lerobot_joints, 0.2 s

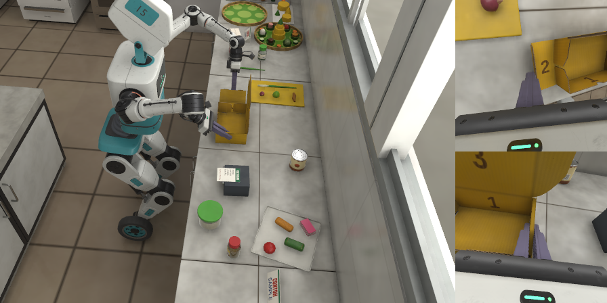R joints 116 15 -136 134 -148 77 -43, 475 -98 52, 80 2 -60, 2 -100 -1, 9. L joints 109 55 -112 97 114 -72 37, 480 233 72, 0 -30 -95, 2 -95 30, 0. Torso joints 273. Base. Camera 478 -1505 1434, 0 69 -73, 100 6 5
{"right_j1.pos": 116.0, "right_j2.pos": 15.3, "right_j3.pos": -135.5, "right_j4.pos": 134.4, "right_j5.pos": -147.6, "right_j6.pos": 77.4, "right_j7.pos": -42.8, "right_grip.pos": 7, "left_j1.pos": 109.0, "left_j2.pos": 54.7, "left_j3.pos": -111.8, "left_j4.pos": 96.7, "left_j5.pos": 114.1, "left_j6.pos": -71.9, "left_j7.pos": 37.3, "left_grip.pos": 0, "t1.pos": 272.7, "forward.pos": 0.0, "left.pos": 0.0, "turn_left.pos": 0.0}

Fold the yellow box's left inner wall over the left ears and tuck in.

{"right_j1.pos": 115.9, "right_j2.pos": 15.6, "right_j3.pos": -135.5, "right_j4.pos": 134.5, "right_j5.pos": -148.3, "right_j6.pos": 77.3, "right_j7.pos": -42.3, "right_grip.pos": 0, "left_j1.pos": 106.7, "left_j2.pos": 52.7, "left_j3.pos": -112.7, "left_j4.pos": 97.8, "left_j5.pos": 111.2, "left_j6.pos": -68.8, "left_j7.pos": 40.0, "left_grip.pos": 0, "t1.pos": 272.7, "forward.pos": 0.0, "left.pos": 0.0, "turn_left.pos": 0.0}
